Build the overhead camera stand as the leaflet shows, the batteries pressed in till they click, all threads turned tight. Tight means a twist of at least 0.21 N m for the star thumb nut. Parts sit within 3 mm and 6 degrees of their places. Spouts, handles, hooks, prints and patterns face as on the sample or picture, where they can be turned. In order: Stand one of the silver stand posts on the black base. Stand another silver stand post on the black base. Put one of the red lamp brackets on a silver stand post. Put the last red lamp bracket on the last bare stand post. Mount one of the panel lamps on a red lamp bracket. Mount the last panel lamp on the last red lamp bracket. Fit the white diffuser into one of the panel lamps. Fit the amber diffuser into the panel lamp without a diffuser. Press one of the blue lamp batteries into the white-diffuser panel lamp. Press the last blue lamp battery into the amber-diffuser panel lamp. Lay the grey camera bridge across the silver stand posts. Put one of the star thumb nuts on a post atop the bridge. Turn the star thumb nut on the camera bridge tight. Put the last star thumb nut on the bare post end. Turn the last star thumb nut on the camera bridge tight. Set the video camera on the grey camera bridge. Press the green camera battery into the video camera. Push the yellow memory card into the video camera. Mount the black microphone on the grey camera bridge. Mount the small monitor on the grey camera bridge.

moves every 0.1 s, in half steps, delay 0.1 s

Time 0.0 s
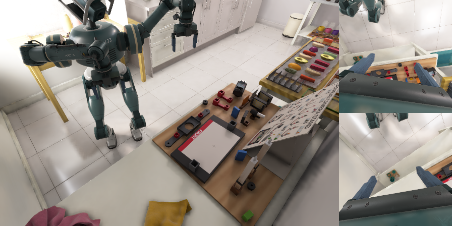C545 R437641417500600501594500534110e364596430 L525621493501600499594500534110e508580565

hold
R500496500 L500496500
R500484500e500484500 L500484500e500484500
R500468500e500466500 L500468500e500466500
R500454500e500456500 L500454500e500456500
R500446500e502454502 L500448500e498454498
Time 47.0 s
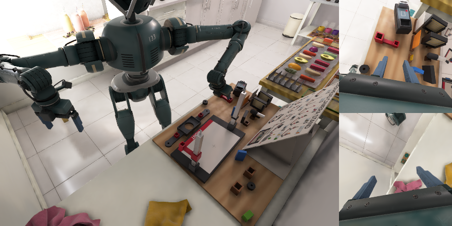C545 R407635363500600500599500488110e346596404 L584670451545582536568495427042e594596488

L530526532510508501500e498524532
L518518516e498512516
L509510505e498504502
Le500502500
hold
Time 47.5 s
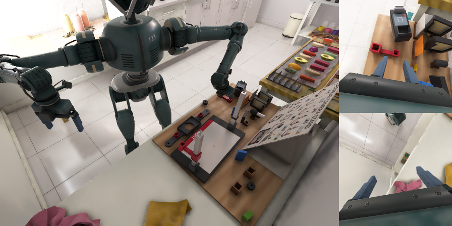C545 R407636363500600500599500488110e346596403 L590676458546580539564500423042e594601497

hold
hold
L506510503
L511518507
L515526512e500514512
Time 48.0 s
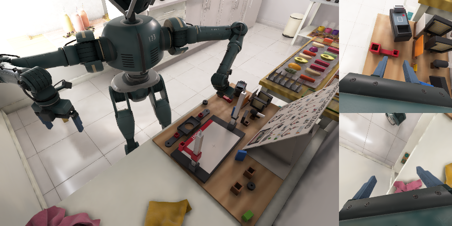C545 R407636363500600500599500488110e346596403 L591677458546580539564500423042e594601497

L516528514502502500500e498514512
Re498502500 L518526514e498514514
L517524512500500498500e496514512
L515524512
L515524512
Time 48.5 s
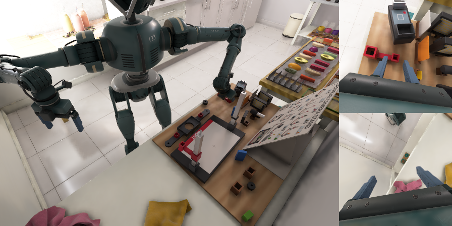C545 R407636363500600500599500488110e346596403 L596685462547579539564500423042e594605501

L513520510
L509514507
L505508505
hold
hold
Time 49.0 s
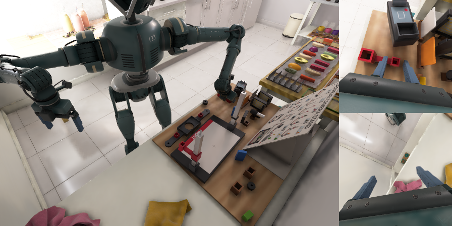C545 R407636363500600500599500488110e346596403 L598688464547579539564500423042e594606502

L500500498500500500470
hold
hold
hold
hold
hold
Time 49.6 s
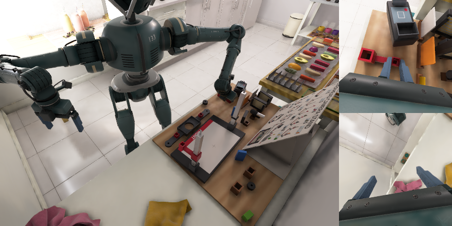C545 R407636363500600500599500488110e346596403 L598688463547579539564500423021e594606502

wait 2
L498486500
L498468500
L498450498498498500500
L497434496494492499500
L490422481480478499500
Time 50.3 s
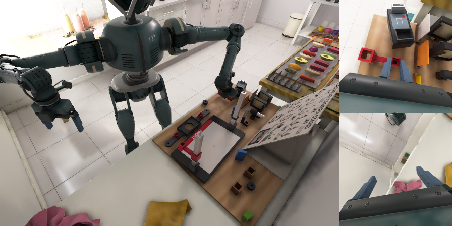C545 R407636363500600500599500488110e346596403 L597682463547579539564499423021e593605505

L484416466466462498500
L480410455458446497500
L474404448454436500500
L473404446455434502500
L473402446457432505500
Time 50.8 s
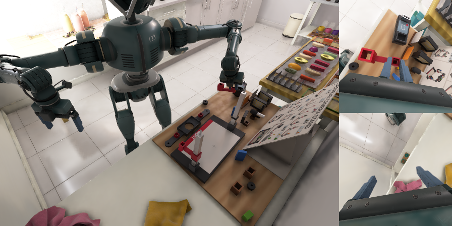C545 R407636363500600500599500488110e346596403 L593658453535590528588479458021e592602510

L473400444459430507500
L473402446462428509500
L475406446466428514500e504470472
L474408448468426516500e501464474
L478422453471424518500
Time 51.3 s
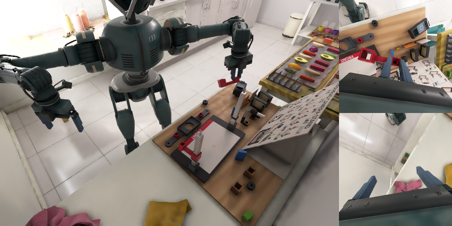C545 R407636363500600500599500488110e346596403 L585631439514599509594484529021e593596504

L483438459475426521500
L488454466479426525500
L491466473480426528500
L495480479484426528500
L496490483488426533500
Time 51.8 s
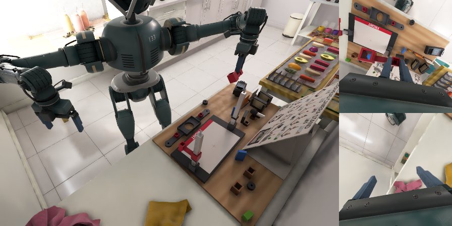C545 R407636363500600500599500488110e346597403 L581614428493599489551513585021e593592501

L498496484491428537500
L500498484493428539500
L500498486497428542500
L500496486501432542500
L500496486502436545500
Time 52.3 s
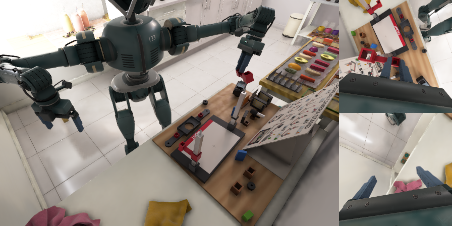C545 R407636363500600500599500488110e346597403 L580612424473591470479525594021e592596507

L500496488505442543500
L499498492506454535500
L499502492504466529500
L501510494502480518500
L500518498501490508500
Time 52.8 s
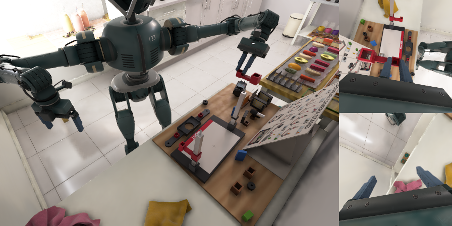C545 R407636363500600500599500488110e346597403 L580612420458579456430503571021e591599512

hold
hold
L500500500
hold
hold
L492502499
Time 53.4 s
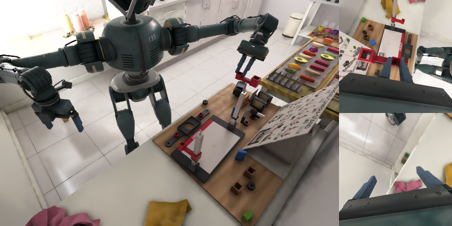C545 R407636363500600500599500488110e346597403 L580614420458579455428502569021e591600513

L484504498500500502500
L478506499
L472506498
L474504497500500502500
L480504497
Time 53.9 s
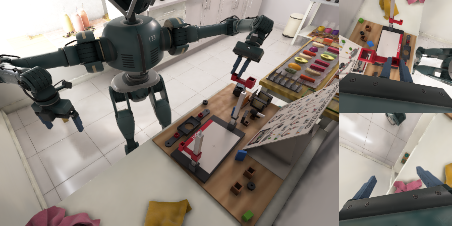C545 R407636363500600500599500488110e346597403 L575615420457578455428501569021e591600513

L488506498
L494506499
L498514500
L498522500
L500528500
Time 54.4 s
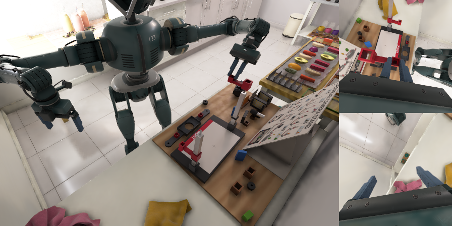C545 R407636363500600500599500488110e346597403 L572618419457578455428500569021e591600514

L500530500
L500526500
L500520500
L500526500
L500536500
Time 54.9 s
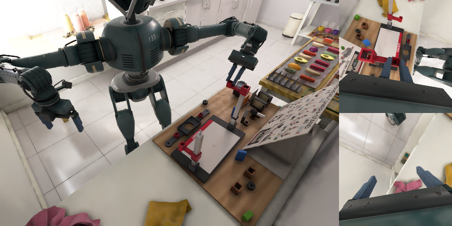C545 R407636363500600500599500488110e346597403 L572626419457578455428500569021e590602516

L500550502
L500558502
L500562500
L500562500
L502562500
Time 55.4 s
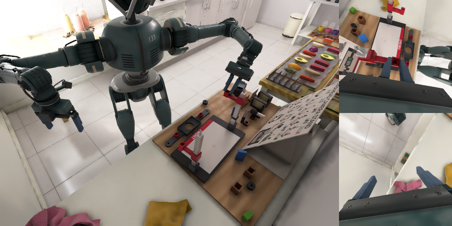C545 R407636363500600500599500488110e346597403 L572642419457578455428500569021e589603518

L502560500500500502500
L500562502
L500560502
L500550500
L500538500
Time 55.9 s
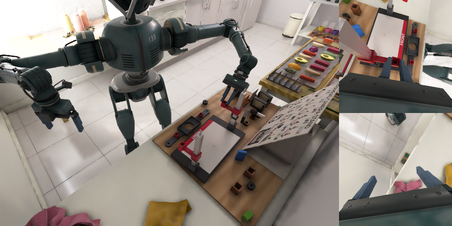C545 R407636363500600500599500488110e346597403 L573656419456578455428500569021e589604518

L502526500
L502516500
hold
L500504502500500500500
hold
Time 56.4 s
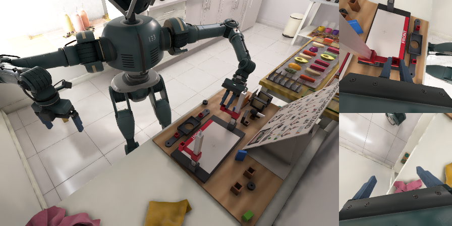C545 R407636363500600500599500488110e346597403 L573661419457578454428501569021e589604517

hold
L500502500502500500514
hold
hold
hold
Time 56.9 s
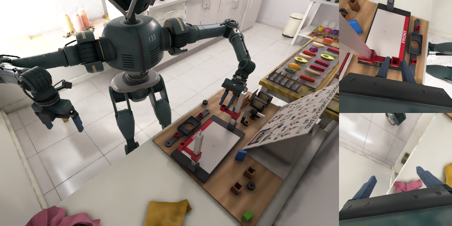C545 R407636363500600500599500488110e346597403 L573661419457578454428501569035e589604517

hold
hold
L507490507500500500513
L514478514
L520464521
L523456523
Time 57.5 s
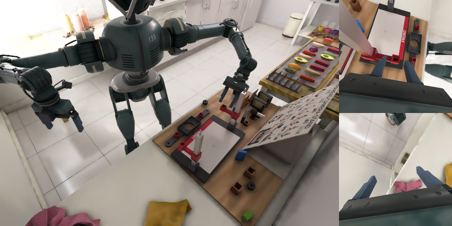C545 R407636363500600500599500488110e346597403 L575658422457578455428500569048e589604519

L529450528500500498500
L534452531501504496500
L541470527498514486500
L544494522493526473500
L558512522491542461500
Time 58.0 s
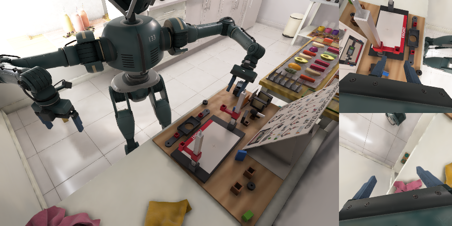C545 R407636363500600500599500488110e346597403 L584648429460581456433507574048e586604525

L569520525492556451500
L575524528495564447500
L577524528497566447500
L579524526498568449500
L577524526502570452500
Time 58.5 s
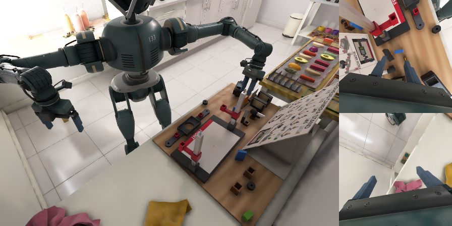C545 R407636363500600500599500488110e346597403 L604653436480593468492531595048e587603524

L579524528508570453500
L577520528512570455500
L571518525513566461500
L564520522514558468500
L550528517511546475500
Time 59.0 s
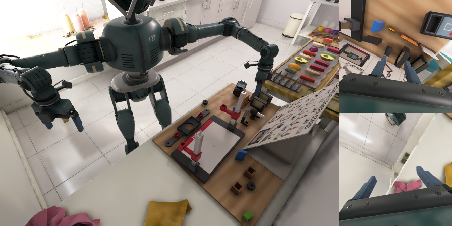C545 R407636363500600500599500488110e346597403 L624659444504598482560512579048e588603520

L535536511508532483500
L522534505505518491500
L508526499502506496500
L502514498
L500504500
